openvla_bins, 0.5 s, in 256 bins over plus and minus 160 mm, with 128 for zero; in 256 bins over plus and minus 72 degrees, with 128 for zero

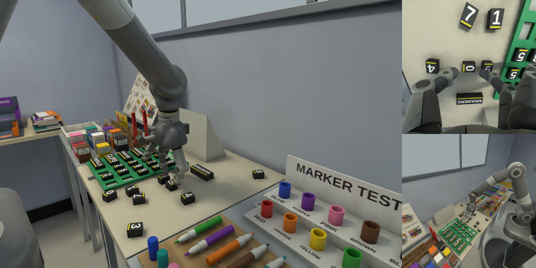R -93 122 747, -2 93 37, -60 -31 74, 46, tips 0 -36 176, 30 123 159, 0 34 178, -30 117 164. Base. Camera 1253, -3 -95 -32

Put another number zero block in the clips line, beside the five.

127 134 129 128 128 128 63 128 132 128 128 128 127 128 124 128 128 130 126 128 128 128
